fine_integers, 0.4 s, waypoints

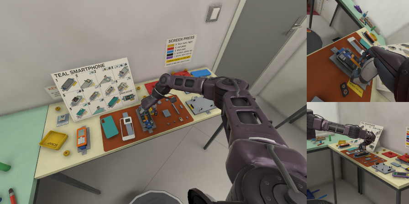R 505 -139 35, -1 8 -100, -11 99 8, 17, tips 14 19 91, 14 60 92, 5 37 63, -8 34 55, -18 33 50. Base. Head -20 49. Camera 125 -29 582, 62 -23 -75, -34 -94 0
50534,-13915,3495,1796,-31319,-1217,1666,1420,1928,9064,1367,6036,9246,544,3671,6262,-825,3399,5511,-1801,3257,4965,0,0,0,-3521,8489

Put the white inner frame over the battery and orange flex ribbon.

50285,-11693,4495,1792,-31317,-1208,1677,1348,1972,9124,1360,5996,9175,545,3677,6221,-831,3331,5455,-1779,3269,4919,-1,-12,-1,-3516,8490
